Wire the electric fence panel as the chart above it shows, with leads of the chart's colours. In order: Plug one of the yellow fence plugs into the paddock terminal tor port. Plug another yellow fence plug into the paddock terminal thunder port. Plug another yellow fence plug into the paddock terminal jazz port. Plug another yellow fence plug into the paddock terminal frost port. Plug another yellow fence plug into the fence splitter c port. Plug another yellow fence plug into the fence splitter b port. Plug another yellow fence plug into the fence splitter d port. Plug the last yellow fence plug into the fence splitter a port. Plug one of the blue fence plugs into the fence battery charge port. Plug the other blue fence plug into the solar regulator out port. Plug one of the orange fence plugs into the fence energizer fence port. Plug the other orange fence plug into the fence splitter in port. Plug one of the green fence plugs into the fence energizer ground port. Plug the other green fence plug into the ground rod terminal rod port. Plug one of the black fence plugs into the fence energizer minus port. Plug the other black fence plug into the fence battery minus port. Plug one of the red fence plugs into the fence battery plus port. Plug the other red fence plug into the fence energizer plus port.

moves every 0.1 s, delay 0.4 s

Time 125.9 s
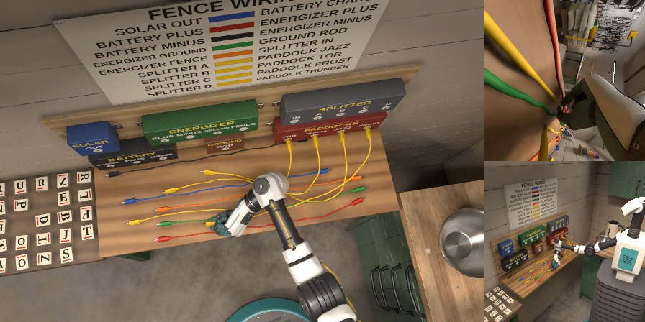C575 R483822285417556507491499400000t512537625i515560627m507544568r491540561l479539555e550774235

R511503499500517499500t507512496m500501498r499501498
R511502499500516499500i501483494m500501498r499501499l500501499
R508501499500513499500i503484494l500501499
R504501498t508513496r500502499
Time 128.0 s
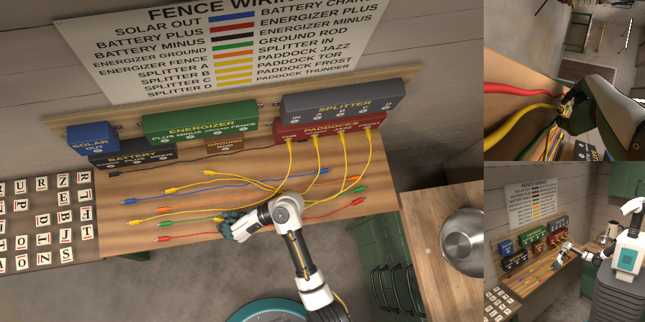C575 R489822286425557535457499410012t512529624i515567625m507543570r490540562l478540555e558792218

R499490499t499500500r500500502
hold
hold
hold
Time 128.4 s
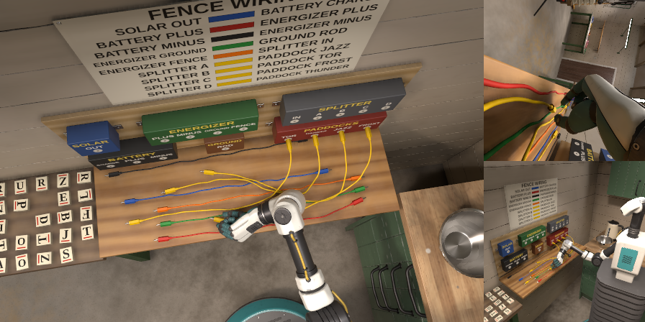C575 R489815286426557535457500410009t516530625i515564626m506543574r490540564l478540559e558792218

R498507500500498500500t500501500
R497514502500496500500
R498515502500496500500
R499512500500497500500
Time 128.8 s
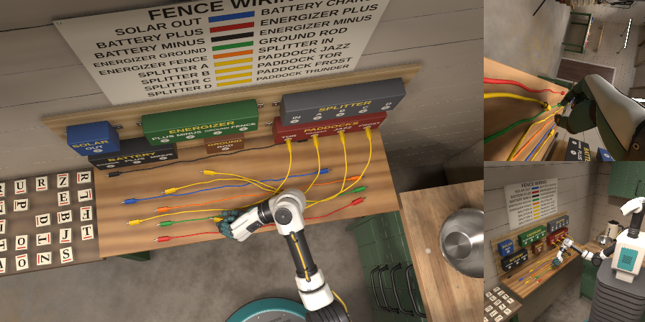C575 R489814286425557535457499410009t515530625i515564626m506543574r490540566l478540559e558792218

R499507495
R499502492
R499500494
R499501500
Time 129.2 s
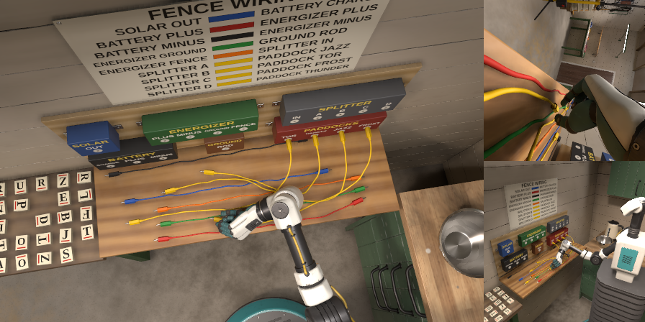C575 R488821287424557531462499407008t515531625i515564626m506543574r490540566l478540559e558790221

R499505501
R500507500
R500506499
R499505499500500500500t503505500i501493500
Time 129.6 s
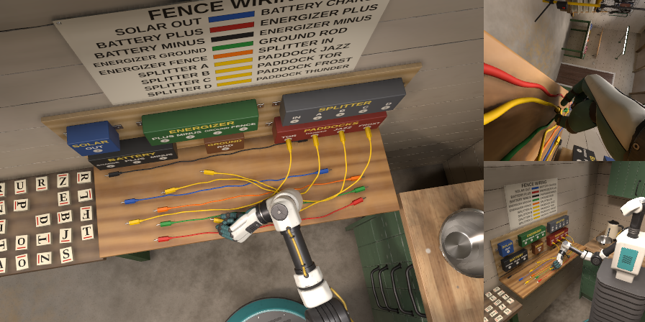C575 R488821285424557531462499407008t515530625i515564626m506543574r490540566l478540559e558791220

hold
Ri501492499
Rt502507500i501490499
Ri501489499
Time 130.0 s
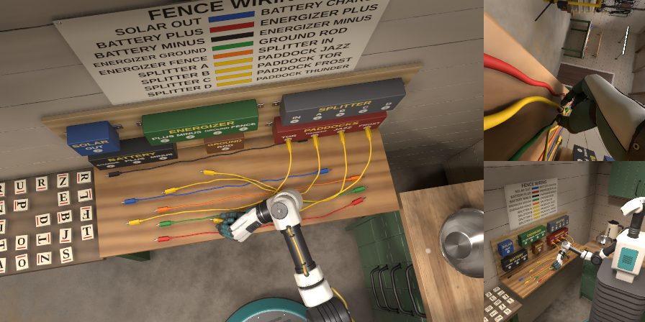C575 R488822286423556531462500407007t513531624i515564626m506543574r490540566l478540559e558790221

Rt502504499i501492498
Rt504514496i503483495m500500499r500500499l501500499
Rt504522493i504476492m500500497r500500497l501500497
Rt505527491i505473489
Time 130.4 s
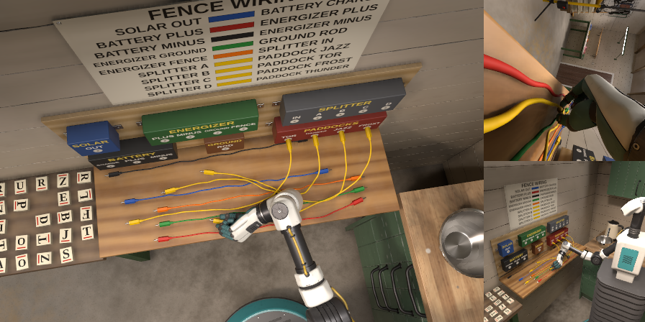C575 R488822286423555531463499407003t512534625i515560628m506543574r490540566l478540559e558790221

Rm500500497r500500497
Rm500500497r500500497l500500498
Rm500500497l501500498
R500505500m500500497r500500497l501501498
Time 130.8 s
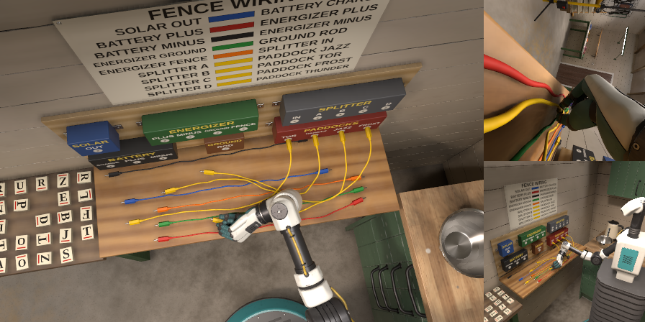C575 R487822285422555531463499407001t513534625i517557627m506543572r490540563l479540557e558790221

Rt504519494i504479493l500500499
Rt501506498i501493498m500500501r500500501
Rt500499500i500501500l500499501
Rt499497500i498503500
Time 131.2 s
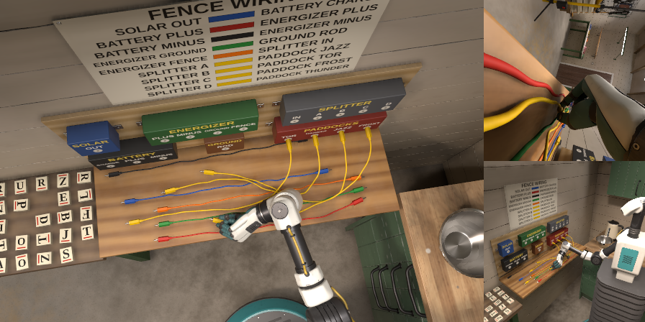C575 R488822285422555531463499407000t512536625i515558627m506543568r490540560l479540555e558790221

Rt500495500i499505500l500500501
Rt502492499i499508498m500500502r500500502l500500502
Rt503495499i500507497m500499503r500500503
Rt503499499m500499503r500501503
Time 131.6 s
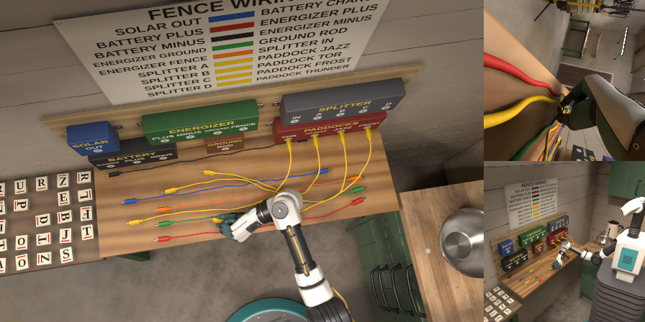C575 R488822286423555531463499407004t512533625i515560627m506544569r490540561l479539555e558790221

R500503498t504500500i500504499m500500502r500500502l500500502
R500494498t505501501i500502500m500501502r500500502
R500485498l500500502
R500477499t505502500i500498501
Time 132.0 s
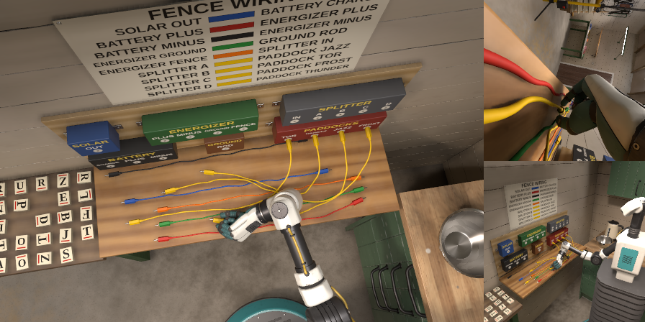C575 R488822286423555531462499407010t512529624i515565624m506543572r491540564l479539557e558790221

R500476499t500501500i500497501m500500501
R499483498
R499493498t498500500
hold
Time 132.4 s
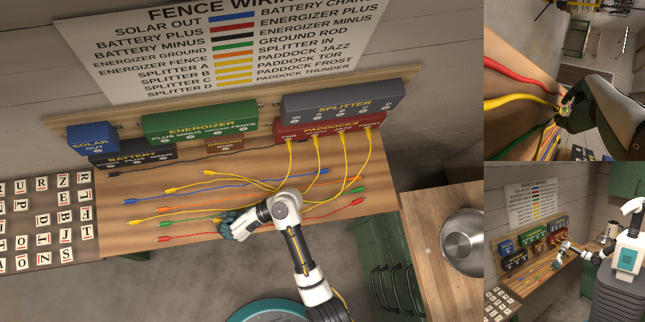C575 R488818286423556531462499407010t517530625i515567624m506544574r491540566l478539559e558791220

hold
hold
R499506500500498500500
R499514501500496500500
R499516501500496500500
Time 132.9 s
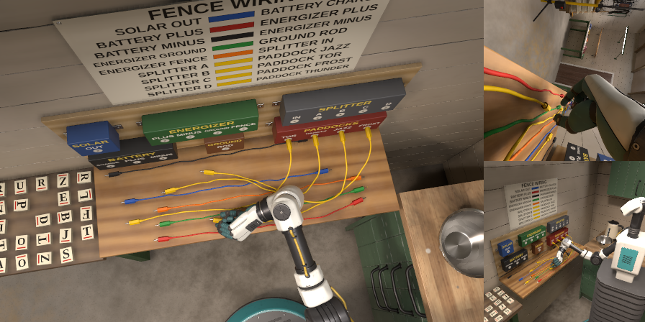C575 R488814286423556531462499407008t515531624i515564625m506543574r491540566l478539559e557790221

R500512500500497500500
R500506498
R499503497
R499505497
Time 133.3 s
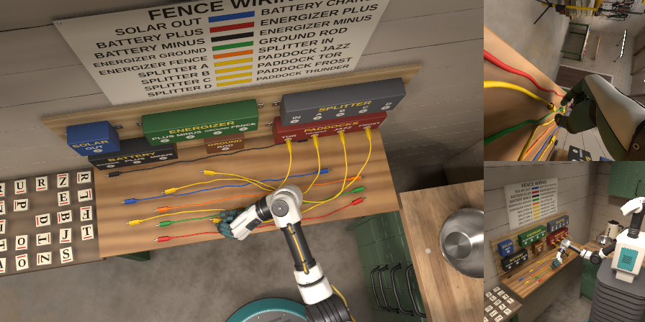C575 R488819286422556527466499406008t515531624i515564625m506543574r491540566l478539559e557789223

R499508498
R500507498
R499505498500500499500
Rt503505500i501497500
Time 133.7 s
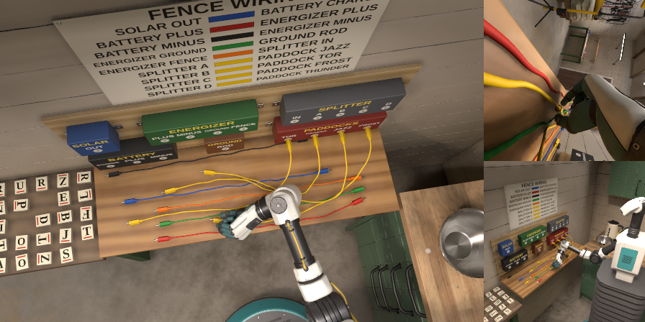C575 R488822286422556526467499405008t514531624i515564625m506543574r491540566l478539559e557788223

hold
hold
Rt503506500i501496500
Rt503507500
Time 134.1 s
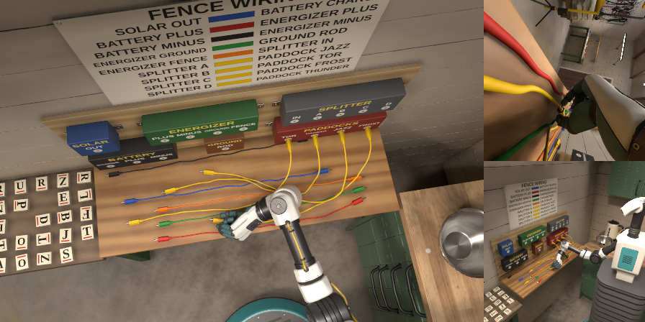C575 R488822286421556527467500405008t512531624i515563625m506543574r491540566l478539559e557788223

Ri501495500
Rt503506499i501494500
Rt503508498i501495499
Rt504517495i502487496m500500498r500501498l501500499
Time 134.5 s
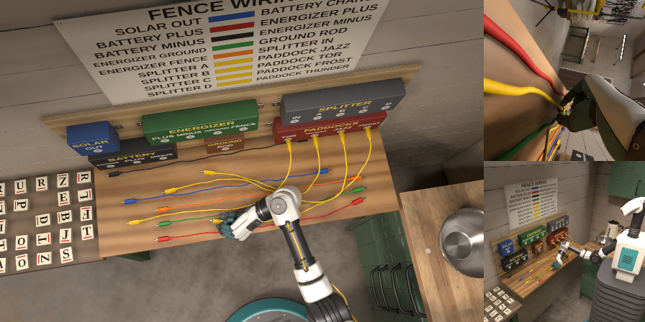C575 R488822286421556527468500405005t512533625i515562626m506543574r491540566l478539559e557788223

Rt505524492i504479492m500500497r500500497l501500497
Rt505525491i504477491
Rm500500497r499500497
Rm500500497r499500497l500500498
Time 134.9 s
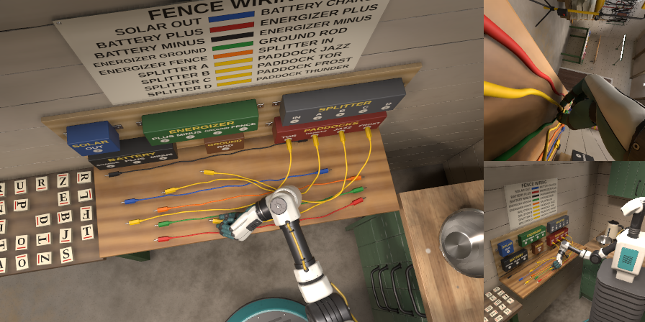C575 R488822286421556527468499405001t512537625i515561626m506544573r491540565l479539559e557788223

Rm500500497l500500498
Rm500500497r500500497l501501498
R499504499500503499500m500500497l501501498
R499501497500509499500
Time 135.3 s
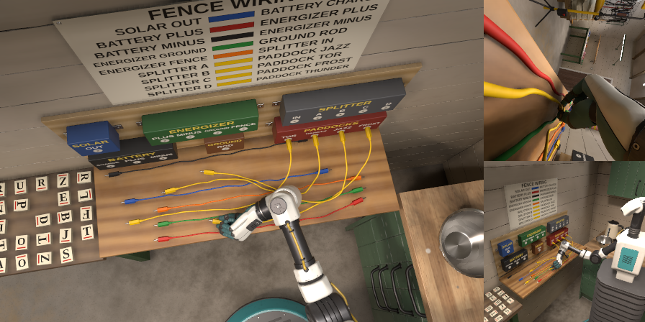C575 R488822286421556526468499405000t512538625i515561626m507544570r490540562l479539556e557788223

R498500495500513499500m500500497r500501498l500500498
R498500494500515499500
R498500494500515499500
R498500494500515500500m500501498r500501499l500501499
